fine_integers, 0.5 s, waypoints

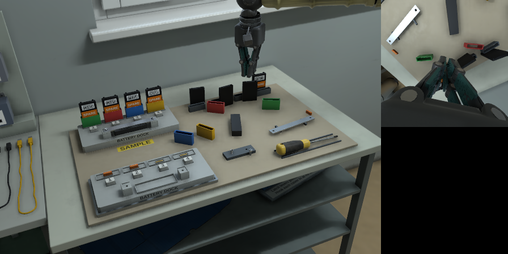R 831 -348 156, 0 -1 -100, 94 35 0, 6. Base. Camera 71 503 667, 66 -52 -54, -64 -76 -5
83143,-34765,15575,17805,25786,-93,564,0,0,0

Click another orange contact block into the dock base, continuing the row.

80573,-14914,14181,21470,22933,52,3,-14,1,-1
